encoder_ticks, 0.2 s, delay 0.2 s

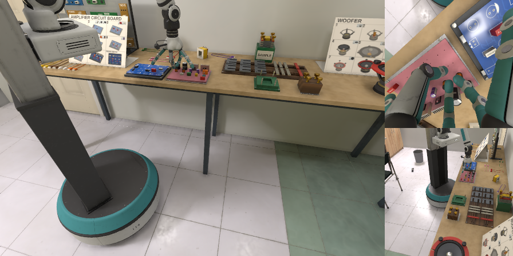R joints 6 41 112 1 28 -41, 541 -46 847, 0 0 -100, 82 57 0, 16, tips 0 -16 147, 112 -36 130, 10 13 147, -9 13 147, -112 -36 129. Torso joints 732. Base. Camera -81 -889 1239, 52 58 -63, 74 -67 -1
2112,2514,3317,2054,2361,1587,16,0,-16,147,112,-36,130,10,13,147,-9,13,147,-112,-36,129,732,0,0,2048

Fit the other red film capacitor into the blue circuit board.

2234,2585,3165,2047,2441,1471,16,0,-16,147,112,-36,129,9,13,147,-9,12,147,-112,-36,129,732,0,0,2048
